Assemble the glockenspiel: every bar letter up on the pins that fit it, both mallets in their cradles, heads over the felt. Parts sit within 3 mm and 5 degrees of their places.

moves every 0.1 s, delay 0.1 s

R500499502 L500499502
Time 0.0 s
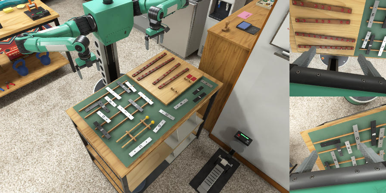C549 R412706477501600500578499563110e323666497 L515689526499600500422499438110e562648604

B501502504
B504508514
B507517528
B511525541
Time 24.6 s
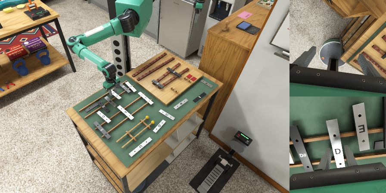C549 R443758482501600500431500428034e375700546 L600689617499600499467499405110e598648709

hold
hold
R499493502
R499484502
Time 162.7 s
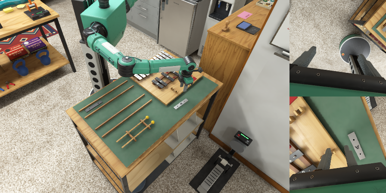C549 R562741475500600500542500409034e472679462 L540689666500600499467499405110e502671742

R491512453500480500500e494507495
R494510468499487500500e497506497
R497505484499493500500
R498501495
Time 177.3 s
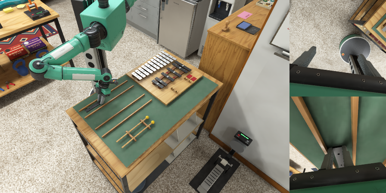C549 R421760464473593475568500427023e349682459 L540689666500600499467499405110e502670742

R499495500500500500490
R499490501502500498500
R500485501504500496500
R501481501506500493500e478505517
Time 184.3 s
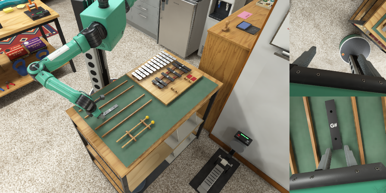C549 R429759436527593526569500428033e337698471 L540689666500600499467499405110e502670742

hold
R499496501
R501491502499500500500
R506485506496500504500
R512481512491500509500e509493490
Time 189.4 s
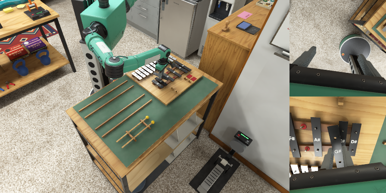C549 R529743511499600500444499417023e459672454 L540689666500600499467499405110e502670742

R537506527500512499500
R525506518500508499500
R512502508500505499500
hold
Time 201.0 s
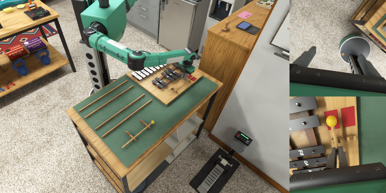C549 R570748510500600500570500428006e485680475 L540689666500600499467499405110e502671742

R499509500
R499506499
hold
hold
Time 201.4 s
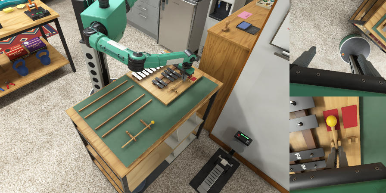C549 R570752510500600500570500428006e485681475 L540689666500600499467499405110e502671742

R499502499500500500500
hold
R499502500500500500514
hold
hold
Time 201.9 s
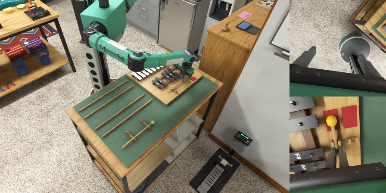C549 R570752510500600500570500428008e485682475 L540689666500600499467499405110e502671742

R498499499
R498497499
R498489499
R497481497
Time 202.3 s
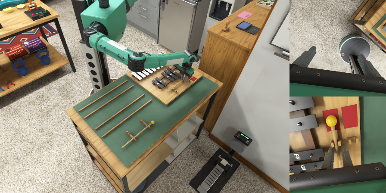C549 R570752510500600500570500428020e485682475 L540689666500600499467499405110e502671742

R489474485
R479473470
R470481456e469488470
R465492449500500500510e464493468
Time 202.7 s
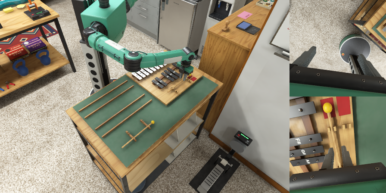C549 R564742502501600500570499428020e480677470 L540689667499600499467499405110e502671742

R463498447e462498469
R463499447e459500471
R462499447
R462499447
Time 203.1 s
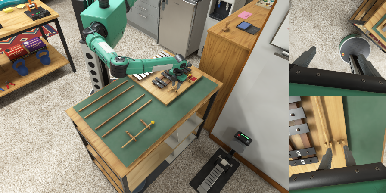C549 R549742480501600500570499428030e463675456 L540689666499600499467499405110e502671742

R462498446
R463499447
R463499448
R463499448e466499489
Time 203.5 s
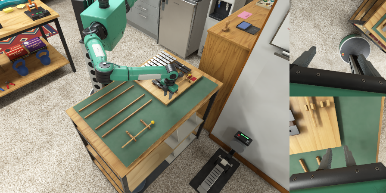C549 R533741457501600500570499428030e444676446 L540689666500600499467499405110e502671742

R462499447500500501500 Le501500500
R463499448
R462500447
R462503448
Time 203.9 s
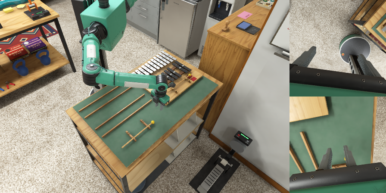C549 R518742435500600500570500428030e428675442 L540689666500600499467499405110e502671742

R464504449
R467506453
R473507463
R481507475
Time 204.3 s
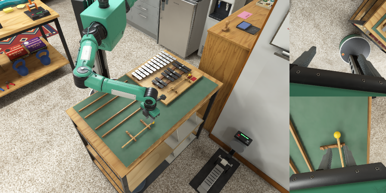C549 R503744414501600501570500428030e416678440 L540689666500600499467499405110e502671742

R490504487
hold
hold
hold
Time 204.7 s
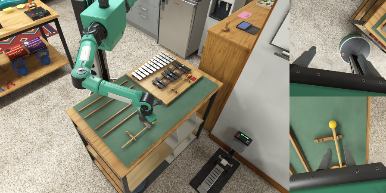C549 R500746409500600501570500428030e413679440 L540689666500600499467499405110e502671742

hold
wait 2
R500499502
hold
hold
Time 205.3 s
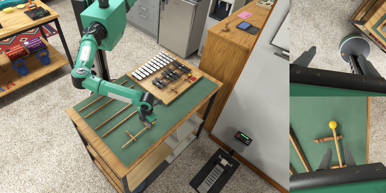C549 R500746410500600500570500428030e413679440 L540689666500600499467499405110e502671742

hold
R496504499
R493510497
R492516497499500501500
R493518497
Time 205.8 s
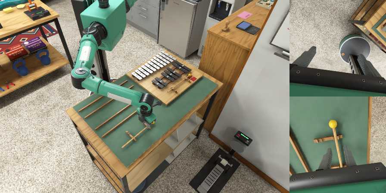C549 R499748409500600500570500428030e413680440 L540689666500600499467499405110e502671742

R496517499
R497514500
R498509501
R499505501
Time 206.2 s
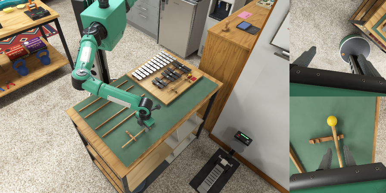C549 R497756408499600500570500428030e413682440 L540689666500600499467499405110e502671742

hold
hold
hold
R499499500500500500470
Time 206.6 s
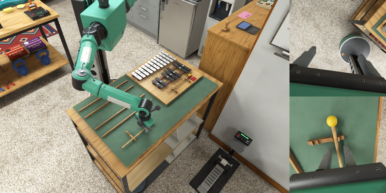C549 R497757408499600499570500428030e413682440 L540689666500600499467499405110e502671742

hold
hold
hold
R500493501
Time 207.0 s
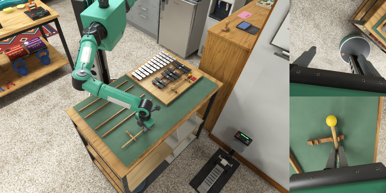C549 R497757408499600500570500428006e413682440 L540689666500600499467499405110e502671742

R500484501
R504472506
R512461516
R524464529e513488502
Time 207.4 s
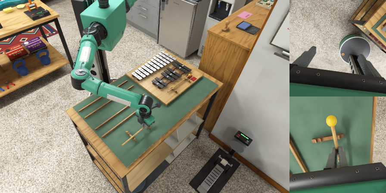C549 R498749410500600500570500428006e412681440 L540689666500600500467499405110e502671742

R534478542500500500500e525490502
R540492549e534495503
R542498551e538497505
R542500552e538498507
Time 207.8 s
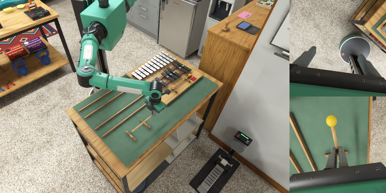C549 R513741427499600499570500428006e421677440 L540689666500600499467499405110e502670742

R541499551e540498509
R542499552e543496512
R541500551e546497515
R541499551e545500517
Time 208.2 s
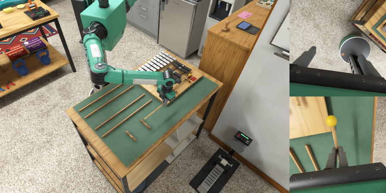C549 R531742449499600499570500428006e438676444 L540689666500600499467499405110e502670742

R541499551e546501520
R541499552e548498524
R541499552500500499500
R541500551
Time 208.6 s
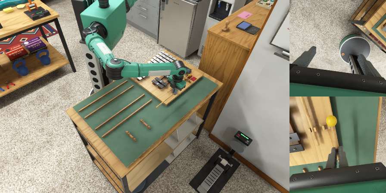C549 R549741470499600499570500428006e457675452 L540689666500600499467499405110e502671742

R541501550
R540503550
R539505549
R533507542
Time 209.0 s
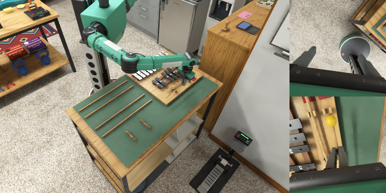C549 R567743491499600499570500428006e477676466 L540689666500600499467499405110e502671742

R524508531
R514506518
R505502507
hold
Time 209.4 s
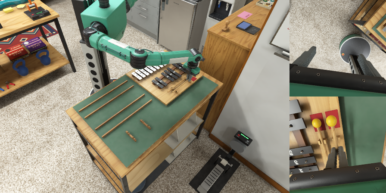C549 R577746503499600499570500428006e488679479 L540689667499600499467499405110e502671742

hold
hold
hold
hold
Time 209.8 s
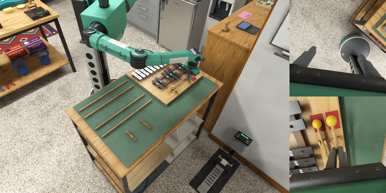C549 R577746503500600499570500428006e488679479 L540689666500600499467499405110e502671742

R498499498
hold
R498499498
hold
hold
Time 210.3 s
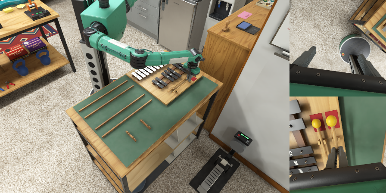C549 R577746503499600499570500428006e488679479 L540689666500600499467499405110e502671742

R498501500
R498504500
R498507499
R499509499
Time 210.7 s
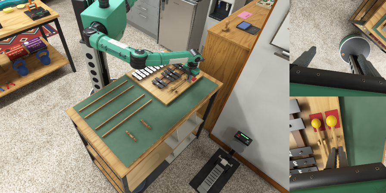C549 R577746503499600499570500428006e488680479 L540689666500600499467499405110e502671742

R499510499500500499500
R499510500
R498509500
R498506500
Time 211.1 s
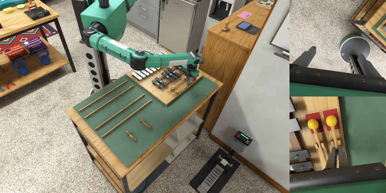C549 R577751503500600499570499428006e488682479 L540689666500600499467499405110e502671742

hold
R499502500
hold
hold
R499502499501500500514
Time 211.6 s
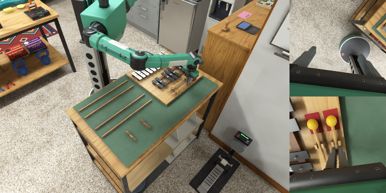C549 R577752503500600499570499428006e488683479 L540689666500600499467499405110e502671742

hold
R499501500500500500500
hold
R498494500
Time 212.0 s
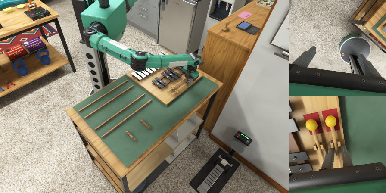C549 R577753503500600499570500428020e488683479 L540689666499600499467499405110e502671742

R498487499
R498476499
R498462500
R496450502e499474500
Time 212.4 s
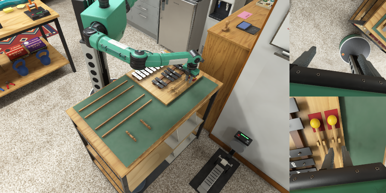C549 R576746503500600499570499428020e488681479 L540689666500600499467499405110e502671742

R492444504e497470499
R486446508
R478452512
R474466514500500500530
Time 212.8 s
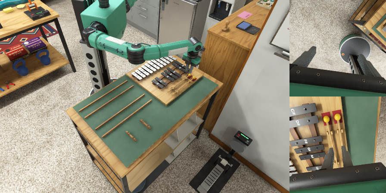C549 R572724506500600499570499428020e485669477 L540689667499600499467499405110e502671742

R476482513
R483493510
hold
R497499501
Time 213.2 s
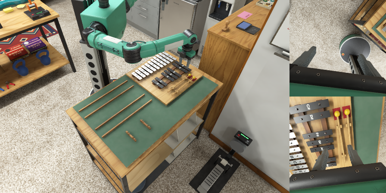C549 R564717511500600499570499428050e480663472 L540689666500600499467499405110e502671742

hold
hold
hold
hold
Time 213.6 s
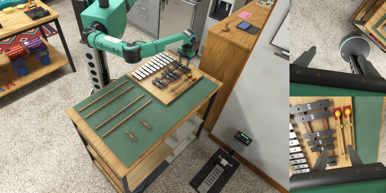C549 R564717511500600499570499428050e480663472 L540689666499600499467499405110e502671742

hold
hold
hold
hold
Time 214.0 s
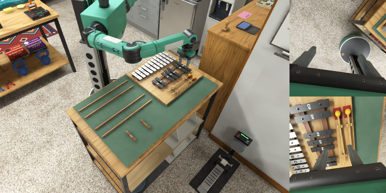C549 R564717511500600499570499428050e480663472 L540689666500600499467499405110e502671742

done
